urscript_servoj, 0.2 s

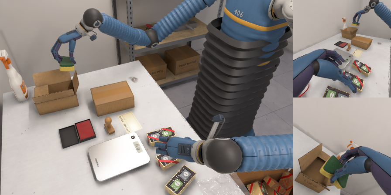R joints 48 14 -22 89 8 -78 31, 938 -179 963, 29 6 -96, 95 -14 28, 49, tips 16 9 144, 23 73 142, 6 74 142, -11 69 138. L joints 43 65 -39 92 114 -67 -8, 678 436 916, -34 -52 -79, -85 53 2, 82, tips 15 7 141, 23 -90 142, 6 -90 142, -10 -91 137. Torso joints 369. Camera 975 822 1555, -31 -68 -67, -91 41 0
servoj([0.8392, 0.2458, -0.3879, 1.5582, 0.1457, -1.3614, 0.5418]) # right
rq_move(147) # right
set_thumb([0.016, 0.009, 0.144]) # right
set_index([0.023, 0.073, 0.142]) # right
set_middle([0.006, 0.074, 0.142]) # right
set_ring([-0.011, 0.069, 0.138]) # right
servoj([0.7574, 1.1367, -0.6800, 1.5978, 1.9939, -1.1771, -0.1461]) # left
rq_move(75) # left
set_thumb([0.015, 0.007, 0.141]) # left
set_index([0.023, -0.090, 0.142]) # left
set_middle([0.006, -0.090, 0.142]) # left
set_ring([-0.010, -0.091, 0.137]) # left
set_torso([0.369])

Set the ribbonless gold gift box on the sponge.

servoj([0.9081, 0.2104, -0.4471, 1.4543, 0.0540, -1.4342, 0.6971]) # right
rq_move(180) # right
set_thumb([0.015, 0.012, 0.144]) # right
set_index([0.023, 0.071, 0.142]) # right
set_middle([0.006, 0.072, 0.142]) # right
set_ring([-0.010, 0.067, 0.138]) # right
servoj([0.7646, 1.0998, -0.6700, 1.5160, 2.0178, -1.2752, -0.3538]) # left
rq_move(74) # left
set_ring([-0.010, -0.090, 0.137]) # left
